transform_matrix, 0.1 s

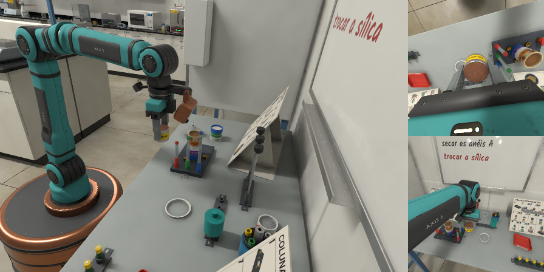R 621 -180 214, 0 1 -100, 7 100 1, 49. Camera 855 -831 588, -12 87 -49, 98 18 7
matrix: -0.998 0.070 0.004 0.621 0.070 0.998 0.006 -0.180 -0.003 0.006 -1.000 0.214; gripper: 0.049

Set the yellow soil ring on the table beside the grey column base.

matrix: -0.998 0.070 0.000 0.615 0.070 0.998 -0.001 -0.195 0.000 -0.001 -1.000 0.158; gripper: 0.045
